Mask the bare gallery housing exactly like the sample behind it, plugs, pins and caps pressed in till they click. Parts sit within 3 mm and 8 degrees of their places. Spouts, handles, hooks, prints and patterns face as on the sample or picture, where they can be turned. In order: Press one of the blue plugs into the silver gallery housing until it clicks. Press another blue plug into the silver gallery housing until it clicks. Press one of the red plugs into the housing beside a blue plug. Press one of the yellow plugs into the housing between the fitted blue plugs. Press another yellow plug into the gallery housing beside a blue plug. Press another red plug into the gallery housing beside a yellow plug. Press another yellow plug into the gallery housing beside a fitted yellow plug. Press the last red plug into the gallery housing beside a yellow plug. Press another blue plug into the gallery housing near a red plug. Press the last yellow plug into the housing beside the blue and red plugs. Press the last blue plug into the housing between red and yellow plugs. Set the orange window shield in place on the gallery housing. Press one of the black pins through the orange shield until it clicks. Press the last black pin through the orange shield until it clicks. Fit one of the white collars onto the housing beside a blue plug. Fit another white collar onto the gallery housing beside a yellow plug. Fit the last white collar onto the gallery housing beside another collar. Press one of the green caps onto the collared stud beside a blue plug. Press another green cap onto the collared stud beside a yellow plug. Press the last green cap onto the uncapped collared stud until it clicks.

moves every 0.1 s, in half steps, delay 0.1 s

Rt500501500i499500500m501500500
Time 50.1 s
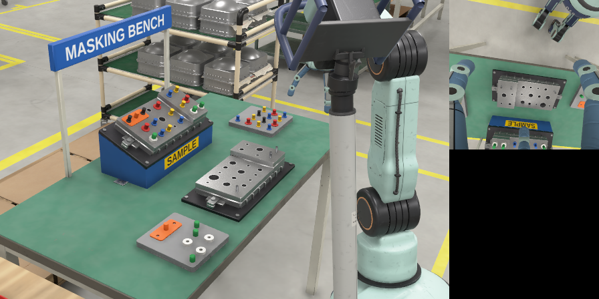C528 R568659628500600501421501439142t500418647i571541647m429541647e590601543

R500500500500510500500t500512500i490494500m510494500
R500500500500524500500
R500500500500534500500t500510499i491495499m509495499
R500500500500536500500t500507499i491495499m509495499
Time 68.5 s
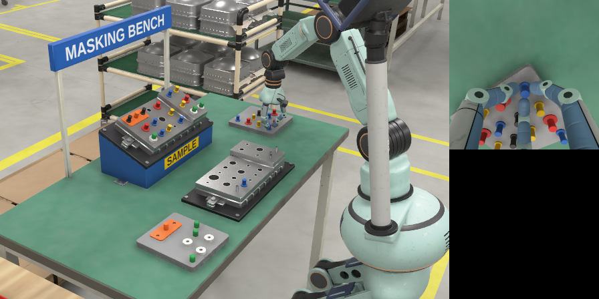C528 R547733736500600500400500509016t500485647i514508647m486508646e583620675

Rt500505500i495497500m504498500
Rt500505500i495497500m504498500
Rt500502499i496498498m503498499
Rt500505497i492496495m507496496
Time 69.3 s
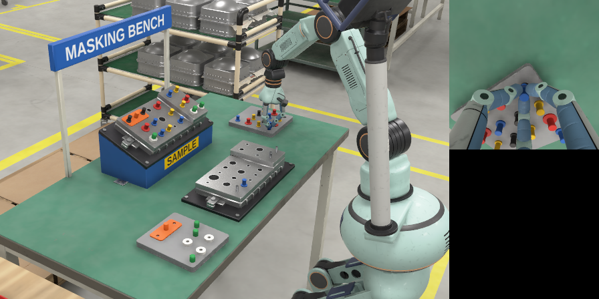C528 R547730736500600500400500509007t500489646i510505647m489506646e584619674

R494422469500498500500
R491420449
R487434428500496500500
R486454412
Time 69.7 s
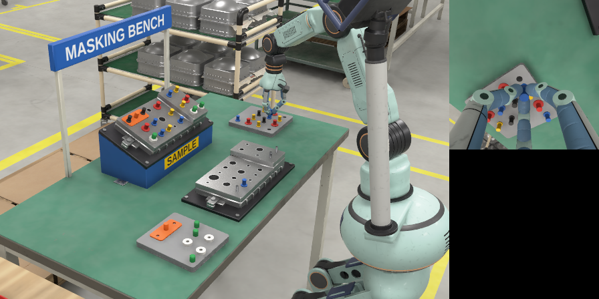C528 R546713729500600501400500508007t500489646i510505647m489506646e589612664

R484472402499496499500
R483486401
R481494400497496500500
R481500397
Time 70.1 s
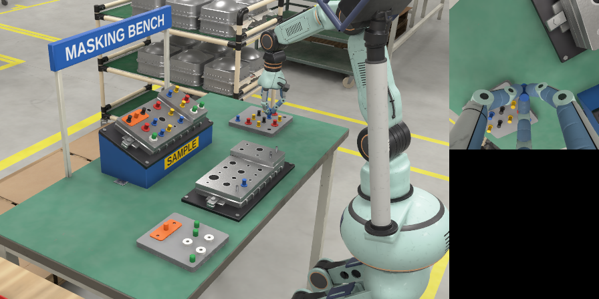C528 R542707709500600501400500506007t500489646i510505647m489506646e595606651

R483502398500496500500
R484500397500496500500
R484500397497496500500
R483502398497496500500
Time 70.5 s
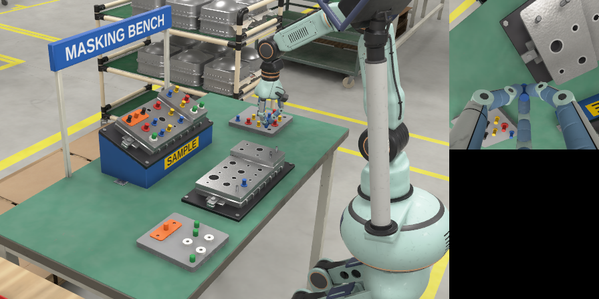C528 R538706683500600501400500502007t500489646i510505647m489506646e603602641

R481504400
R481506397497498500500
R481514400497496500500
R483526404
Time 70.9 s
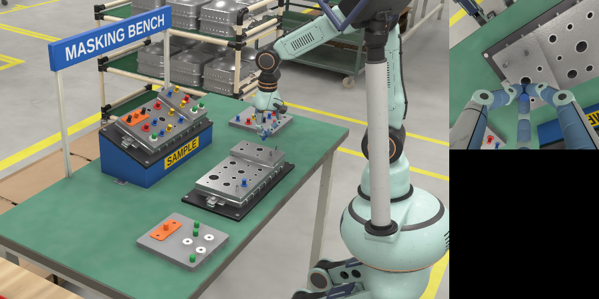C528 R534707663500600501400500500007t500489646i510505647m489506646e606602639

R487538419499498501500
R488546441499498501500
R493542467
R496532487
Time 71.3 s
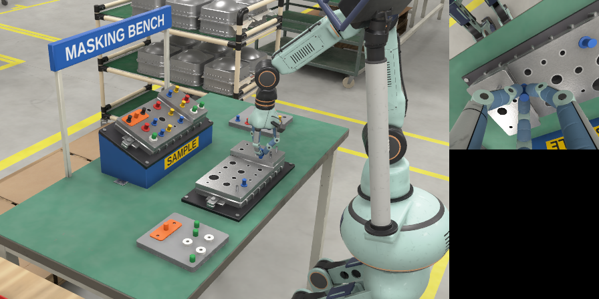C528 R531715646500600501400500498007t500489646i510505647m489506646e602602640

R499518496
R501506499
hold
hold
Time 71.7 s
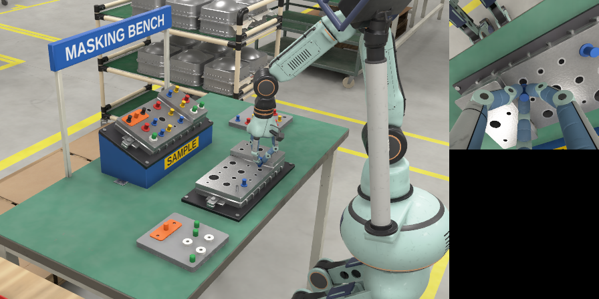C528 R531719644500600500400500498007t500489646i510505647m489506646e599603640

R501510501t500510495i487493492m513493492
R501518501t500515491i481489486m519490487
R501520501t500516490i480489485m520489486
R501520501t500516491i479489486
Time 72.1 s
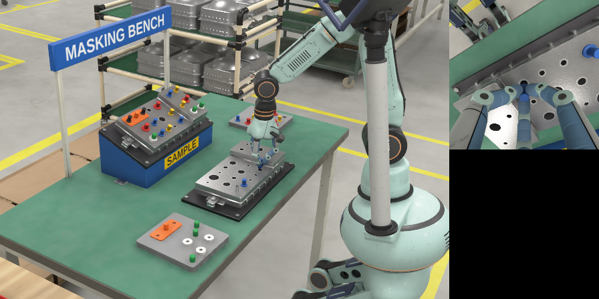C528 R531721644500600500400500498007t500489646i510505646m489506646e598603640

R500522500
R500524500t500515492
R500526500
R500528500
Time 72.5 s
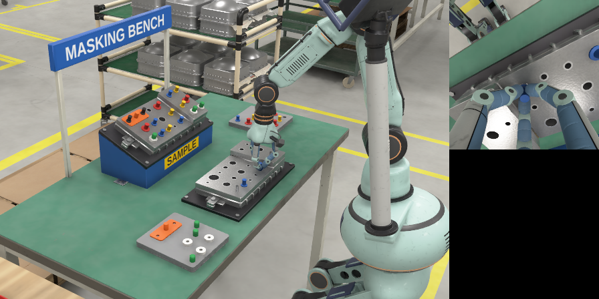C528 R531725644499600500400499498006t500490646i510505646m490506645e596604640

R500526500
hold
R500518503
R500510503
R499504501
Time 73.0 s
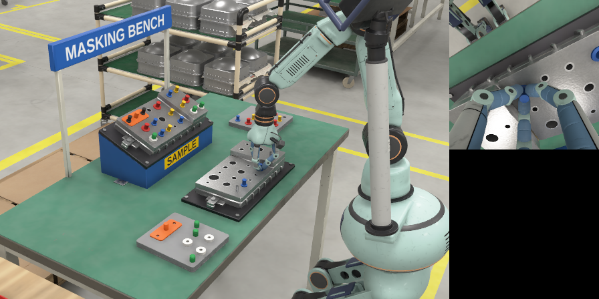C528 R531725644499600500400499498006t500490646i510505645m490506645e595604641

R499498501
R499498501
hold
hold
R499498501
R499496501
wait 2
R500500500t500508496i489494494m510494495
Rt500500499i499500500m501500500
Rt500498500i502501500m498501500
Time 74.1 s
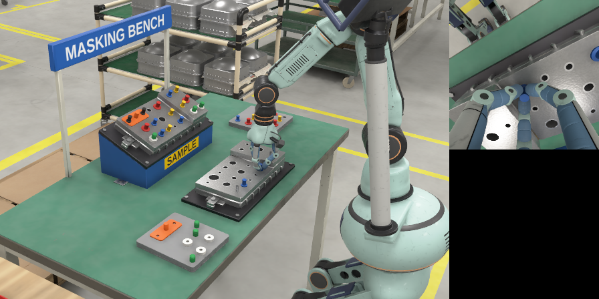C528 R531725644500600500400500498007t500489646i510505646m489507646e596604640

Rt500496500i503502500m497502500
R500490500t500494500i505503500m495503500
R499474501t500494500i505504500m495503500
R501452507i503503500m498501500
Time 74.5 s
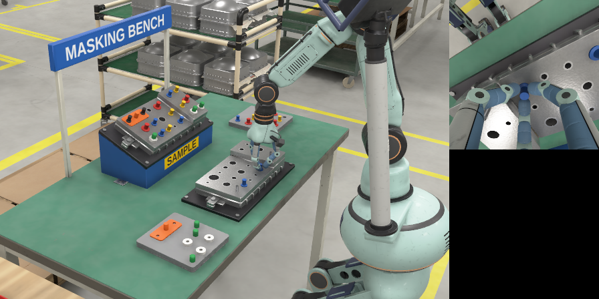C528 R531723644499600500400499498017t500484646i515507647m485509646e596604640

R506440517t500496500i504503500m497501500
R509438542
R514448568
R516464586m498501501
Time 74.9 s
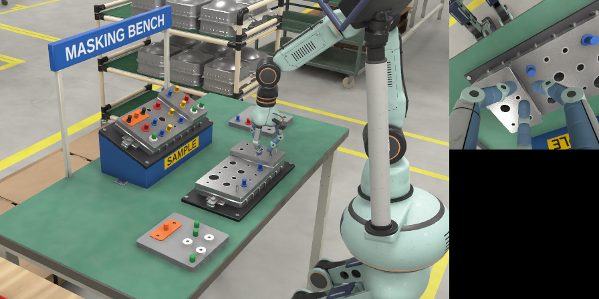C528 R533711651499600500400499498026t500479646i519511646m482510646e605602640

R520478596
R520488602
R520496602
R520500602
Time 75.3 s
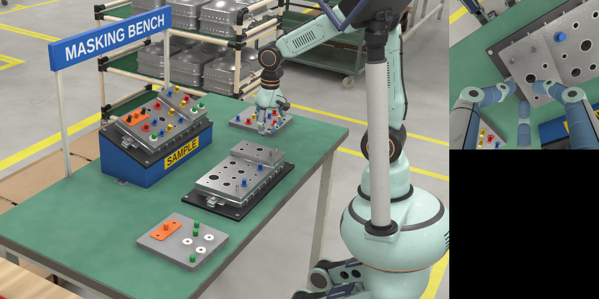C528 R537706672499600500400499498028t500479646i519511647m481511647e607602639

R522502603
R522502603
R522502603
R520502602501502499500
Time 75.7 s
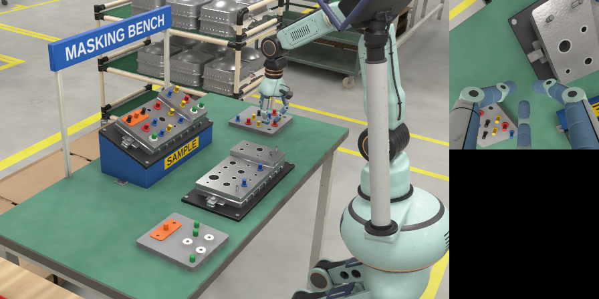C528 R542706694499600500400499498028t500479646i519511647m481511647e601603643

R520502605
R520502605
R522504603
R522512600
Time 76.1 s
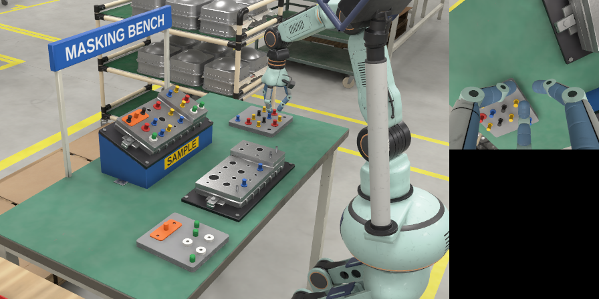C528 R548706720500600499400500499028t500479646i519511647m481511647e593608656

R520520602
R519536595
R516552583
R513564561501502501500
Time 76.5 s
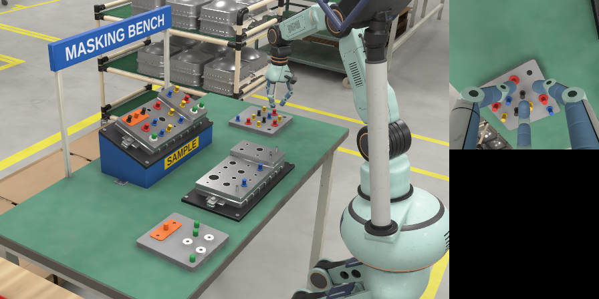C528 R552712738500600499400500499028t500479646i519511647m481511647e590613667

R509566537
R503554517
R500536506
R499518501
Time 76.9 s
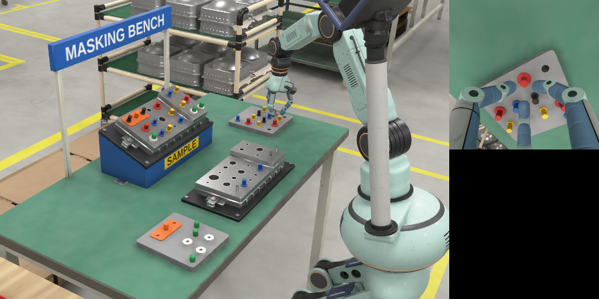C528 R553724746500600500400500500028t500479646i519511647m481511647e586620677

hold
hold
hold
R501514499
R503528500t500504501i496498500m505497500
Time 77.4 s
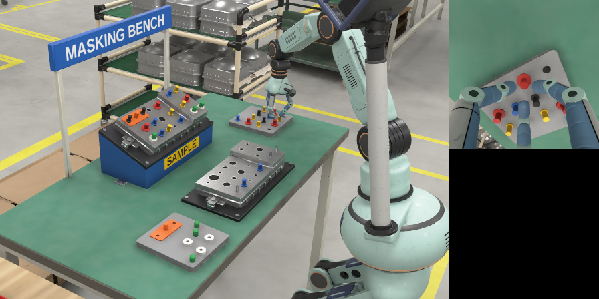C528 R553726746500600500400500500028t500479646i519511647m481511647e586621677

R501534501
R500532500t500505500i496498500m505497500
R500520500t500506500i496497500m505497500
Rt500506500i496497500m505497500
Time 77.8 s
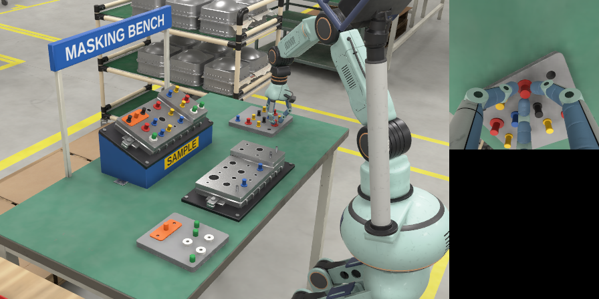C528 R553732746500600500400500500019t500483647i516509647m485509647e585623680

Rt500505500i495497500m505497500
Rt500506500i495498500m501499500
Rt500503498i496498498m505497497
R500498500t500506496i492496495m509495494
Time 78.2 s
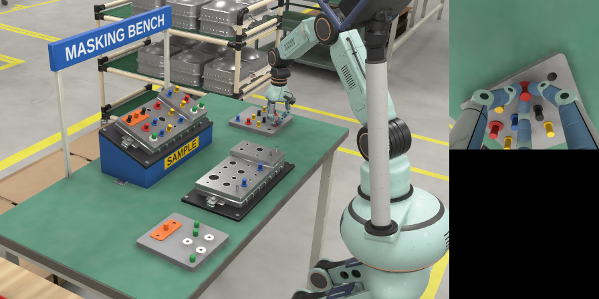C528 R553733746500600500400500500011t500488648i513507648m488507648e585623680

R500488500i492495494m510494494
R499472499m509495495
R497448494500496500500i492496496
R494430483500494500500
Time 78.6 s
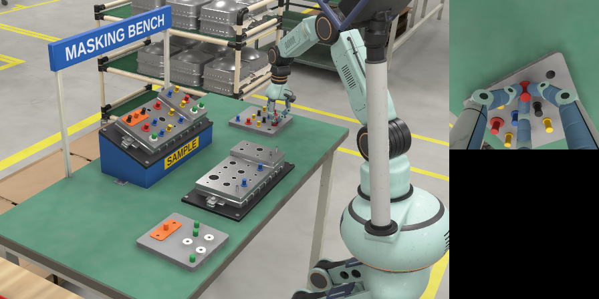C528 R553729746500600500400500499009t500489646i512507646m489506647e586621677

R486424463500492500500
R477428441499488499500
R470446422499486499500
R467464411500486500500t500506497i491495495m510495495
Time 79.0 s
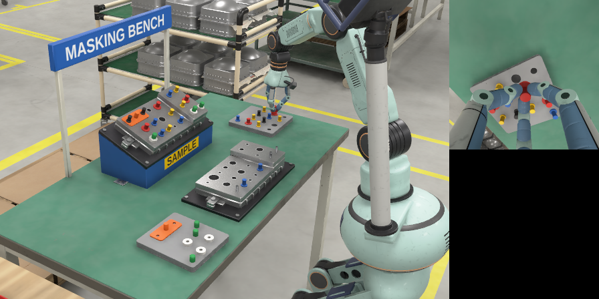C528 R550714738500600500400500493010t500489646i512507646m489506647e588615669

R464480405500484500500t500507497i490495495m511495495
R461490400499484499500t500508496i489494494m512494494
R461498403497484500500
R461500403499482501500
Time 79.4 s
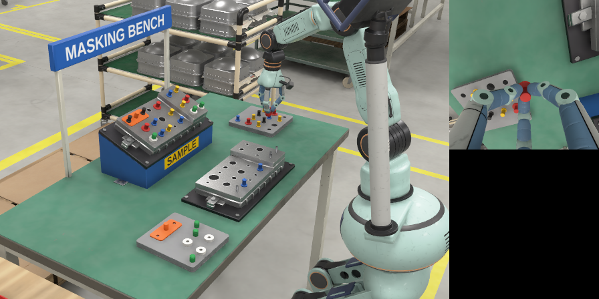C528 R542709717500600501402501481009t500489646i512507646m489506647e591609656

R463500401499482501500
R463500401499482501500
R461500403499480499500
R461500403499480499500
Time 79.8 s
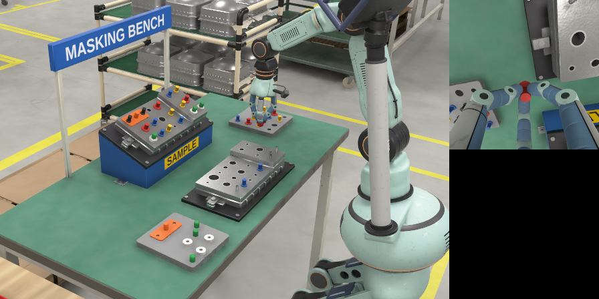C528 R534709695500600501405500468009t500489646i512507646m489506647e594606648

R463500401497482500500
R463500401499482501500
R463502401499480501500
R461502400497480500500
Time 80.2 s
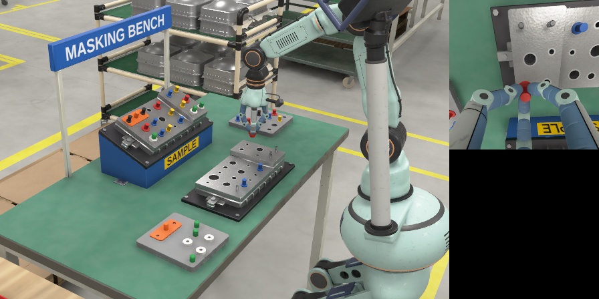C528 R525709674500600501411501455009t500489646i512507646m489506647e595605644

R461500403497482500500
R461500403499484501500
R463502404499484501500
R461504403497484500500
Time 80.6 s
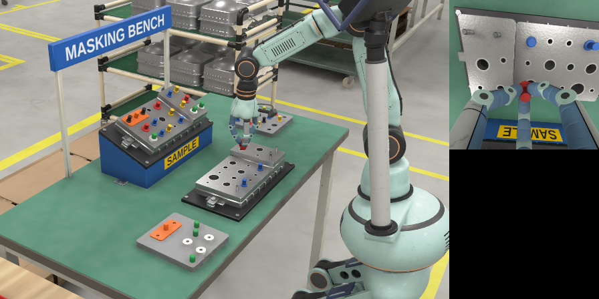C528 R517709652500600501418501442009t500489646i512507646m489506647e592605641

R461510403499486499500
R461518405500486500500
R467528417499488501500
R474536435499490501500
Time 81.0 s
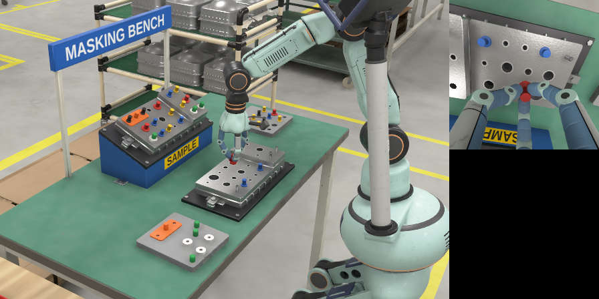C528 R508711630501600501425501433009t500489646i512507646m489506647e584608638

R484536462
R493530484497496500500
R499518496
hold
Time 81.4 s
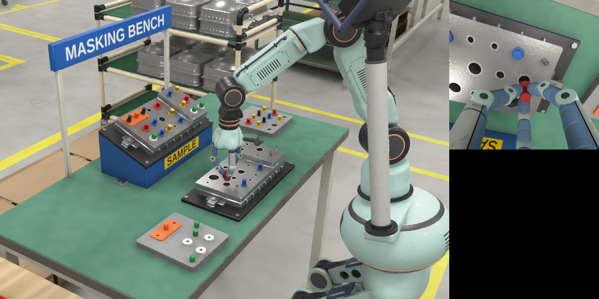C528 R504719620500600501429501430009t500489646i512507646m489506647e577611635

Ri488494494m512495493
hold
Rt500509495i486493492m515494491
R501504504500500503500t500514492i480489487m521490487
